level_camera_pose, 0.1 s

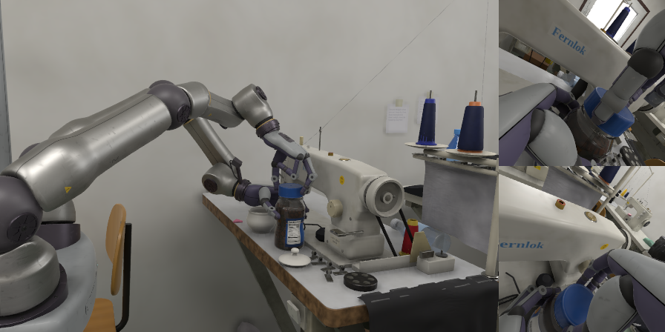R 116 241 1096, 0 100 1, 89 0 -46, 60, tips 17 11 137, 26 87 138, 5 87 138, -11 28 71. L 115 313 1096, 44 34 -83, -88 -1 -47, 70, tips 17 -9 137, 27 -96 138, 6 -95 138, -16 -93 134. Camera 394, 0 17 99, 100 -2 0
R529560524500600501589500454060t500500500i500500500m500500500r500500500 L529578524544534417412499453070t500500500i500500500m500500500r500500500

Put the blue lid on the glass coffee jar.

R529560524500600501589500454065t500497500i501504500m500505500r500500501 L529578524544534417412499453055t502459491i499524497m500512498r499506500
